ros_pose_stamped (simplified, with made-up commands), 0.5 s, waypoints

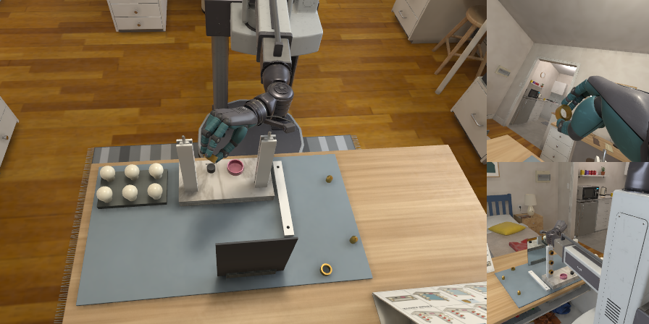R 758 -187 356, 66 -56 -51, 16 -55 82, 26, tips 15 25 122, 24 66 123, 6 66 123, -8 29 67, -17 31 60. Base. Camera 1198 -164 973, -56 6 -83, 4 100 5
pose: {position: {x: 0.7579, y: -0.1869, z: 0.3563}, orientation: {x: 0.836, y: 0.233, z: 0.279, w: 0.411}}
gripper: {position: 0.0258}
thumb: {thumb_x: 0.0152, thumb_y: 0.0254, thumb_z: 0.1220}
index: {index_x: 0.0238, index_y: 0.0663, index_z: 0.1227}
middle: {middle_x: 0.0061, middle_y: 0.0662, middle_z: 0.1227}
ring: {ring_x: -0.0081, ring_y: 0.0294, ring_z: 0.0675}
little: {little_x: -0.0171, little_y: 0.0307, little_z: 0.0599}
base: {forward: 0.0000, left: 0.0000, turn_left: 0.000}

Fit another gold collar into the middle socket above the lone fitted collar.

pose: {position: {x: 0.7095, y: -0.2619, z: 0.3946}, orientation: {x: 0.641, y: 0.286, z: 0.241, w: 0.670}}
gripper: {position: 0.0098}
thumb: {thumb_x: 0.0161, thumb_y: 0.0380, thumb_z: 0.1190}
index: {index_x: 0.0233, index_y: 0.0590, index_z: 0.1217}
middle: {middle_x: 0.0061, middle_y: 0.0597, middle_z: 0.1212}
ring: {ring_x: -0.0082, ring_y: 0.0295, ring_z: 0.0643}
little: {little_x: -0.0166, little_y: 0.0308, little_z: 0.0588}
base: {forward: 0.0000, left: 0.0001, turn_left: 0.000}
